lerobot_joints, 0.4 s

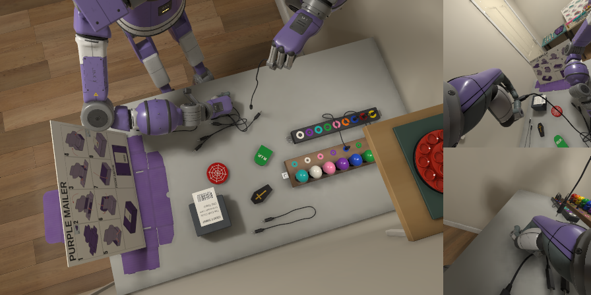R joints 61 38 -79 101 80 -36 -15, 335 23 -12, -30 25 -92, 41 90 12, 0, tips 41 79 93, 20 42 64, 5 40 64, -9 37 59. L joints 92 26 -19 100 88 -97 -20, 490 75 466, 22 -27 -94, -19 93 -32, 0, tips 18 -36 107, 19 -56 108, 7 -45 63, -10 -43 56. Torso joints 467. Base. Camera 711 -257 1181, -19 14 -97, 58 81 1
{"right_j1.pos": 60.8, "right_j2.pos": 38.5, "right_j3.pos": -79.3, "right_j4.pos": 101.1, "right_j5.pos": 80.1, "right_j6.pos": -35.7, "right_j7.pos": -15.4, "right_grip.pos": 0, "right_thumb_x.pos": 41.2, "right_thumb_y.pos": 78.9, "right_thumb_z.pos": 93.2, "right_index_x.pos": 20.2, "right_index_y.pos": 42.2, "right_index_z.pos": 63.8, "right_middle_x.pos": 5.4, "right_middle_y.pos": 40.5, "right_middle_z.pos": 64.2, "right_ring_x.pos": -9.5, "right_ring_y.pos": 37.4, "right_ring_z.pos": 59.0, "left_j1.pos": 92.4, "left_j2.pos": 26.2, "left_j3.pos": -18.9, "left_j4.pos": 99.5, "left_j5.pos": 87.6, "left_j6.pos": -97.3, "left_j7.pos": -19.6, "left_grip.pos": 0, "left_thumb_x.pos": 18.3, "left_thumb_y.pos": -35.6, "left_thumb_z.pos": 106.7, "left_index_x.pos": 18.7, "left_index_y.pos": -55.6, "left_index_z.pos": 107.8, "left_middle_x.pos": 6.8, "left_middle_y.pos": -44.7, "left_middle_z.pos": 63.2, "left_ring_x.pos": -9.8, "left_ring_y.pos": -43.3, "left_ring_z.pos": 55.8, "t1.pos": 467.4, "forward.pos": 0.0, "left.pos": 0.0, "turn_left.pos": 0.0}

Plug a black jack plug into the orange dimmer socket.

{"right_j1.pos": 60.9, "right_j2.pos": 38.5, "right_j3.pos": -79.3, "right_j4.pos": 101.1, "right_j5.pos": 80.2, "right_j6.pos": -35.7, "right_j7.pos": -15.5, "right_grip.pos": 0, "right_thumb_x.pos": 39.1, "right_thumb_y.pos": 81.0, "right_thumb_z.pos": 90.8, "right_index_x.pos": 20.1, "right_index_y.pos": 41.4, "right_index_z.pos": 64.0, "right_middle_x.pos": 5.3, "right_middle_y.pos": 40.5, "right_middle_z.pos": 64.1, "right_ring_x.pos": -9.4, "right_ring_y.pos": 37.3, "right_ring_z.pos": 59.0, "left_j1.pos": 92.5, "left_j2.pos": 26.2, "left_j3.pos": -19.0, "left_j4.pos": 99.5, "left_j5.pos": 87.6, "left_j6.pos": -97.3, "left_j7.pos": -19.5, "left_grip.pos": 0, "left_thumb_x.pos": 18.8, "left_thumb_y.pos": -45.4, "left_thumb_z.pos": 101.8, "left_index_x.pos": 20.3, "left_index_y.pos": -46.7, "left_index_z.pos": 101.9, "left_middle_x.pos": 6.8, "left_middle_y.pos": -44.7, "left_middle_z.pos": 63.2, "left_ring_x.pos": -9.9, "left_ring_y.pos": -43.4, "left_ring_z.pos": 55.7, "t1.pos": 467.4, "forward.pos": 0.1, "left.pos": 0.1, "turn_left.pos": 0.0}
